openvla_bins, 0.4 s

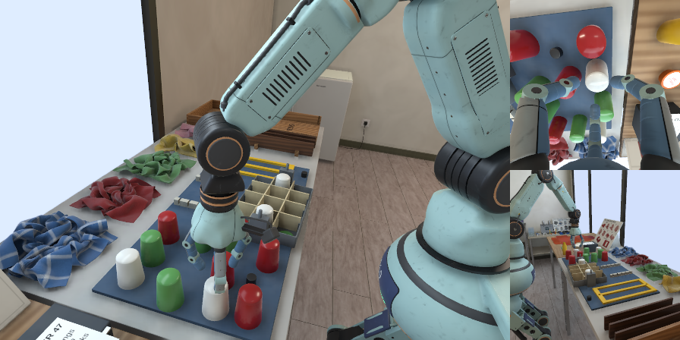R -68 182 536, -8 88 48, -77 25 -59, 52, tips 0 -34 146, 30 17 146, -29 17 146. Base. Camera 1331, 8 -88 -47

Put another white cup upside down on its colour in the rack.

127 134 128 128 129 128 93 128 128 128 128 128 128 128 128 128 128 128 128
